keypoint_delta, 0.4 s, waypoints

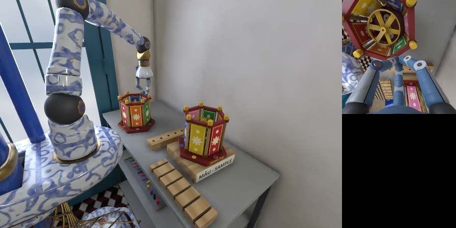R -138 318 881, 0 100 1, 100 0 6, 0, tips 0 -7 147, 6 3 147, -6 3 147. Base. Camera 542, 1 46 89, 100 -2 0

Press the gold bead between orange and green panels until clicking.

R489512465500501498500501498t500512494i486492491m515492491
